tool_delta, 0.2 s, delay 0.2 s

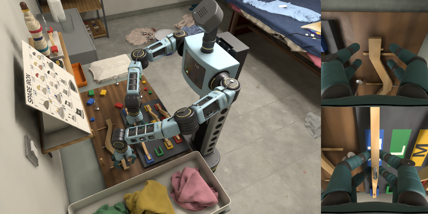R -121 986 718, 2 100 1, 90 -2 43, 7, tips 19 -11 130, 19 12 130, -19 12 130, -19 -11 130. L -168 1023 527, 0 100 0, -90 0 -43, 54, tips 19 35 131, 19 -35 131, -19 -35 131, -19 35 131. Base. Camera 1091, 1 75 66, 100 -2 0

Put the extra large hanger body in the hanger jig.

R500500496500500500501t500498500i500502500m500502500r500498500 L501500524500500500474t500486500i500513500m500513500r500487500 B500500500
